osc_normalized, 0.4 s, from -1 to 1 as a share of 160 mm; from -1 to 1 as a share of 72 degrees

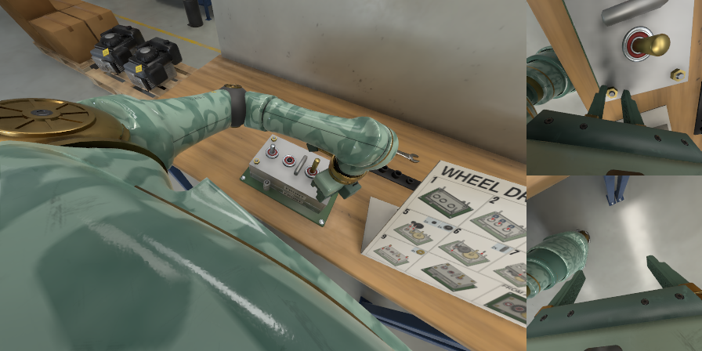R 120 -527 129, 0 -1 -100, 1 -100 1, 110. L 361 36 103, 1 0 -100, 93 -37 0, 27. Base. Head 40 60. Camera 106 42 539, 38 32 -87, 64 -77 0

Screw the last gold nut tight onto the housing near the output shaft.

[0.000, 0.000, 0.000, 0.000, 0.000, 0.000, -1.00, -0.002, -0.002, 0.000, -0.003, 0.002, 0.489, 0.51, 0.000, 0.000, 0.000, 0.000, 0.000]
